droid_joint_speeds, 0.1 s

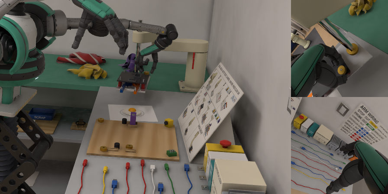R joints 12 98 35 94 98 -95 9, 393 -472 456, 0 0 -100, 100 0 0, 96, tips 15 -12 123, 21 106 124, 4 106 125, -13 107 122, -28 104 102. L joints 97 44 -111 29 -91 115 -32, 470 558 138, 0 0 -100, 98 -22 0, 32, tips 15 -23 125, 24 -70 125, 6 -70 125, -10 -40 66, -22 -39 60. Torso joints 294. Base. Camera 566 -1638 713, -4 95 -31, 99 7 8

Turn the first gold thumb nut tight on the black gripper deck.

[0.01, -0.01, 0.00, 0.01, -0.01, -0.01, 0.00, 0.00, 0.000, 0.000, 0.000, 0.000, 0.000, 0.000, 0.000, 0.000, 0.000, 0.000, 0.000, 0.000, 0.000, 0.000, 0.000, 0.00, 0.03, 0.00, 0.05, 0.00, -0.01, 0.02, 0.77, 0.000, -0.010, 0.000, 0.000, 0.012, 0.000, 0.000, 0.015, 0.000, 0.000, 0.000, 0.000, 0.000, 0.000, 0.000, 0.000, 0.000, 0.000, 0.00]
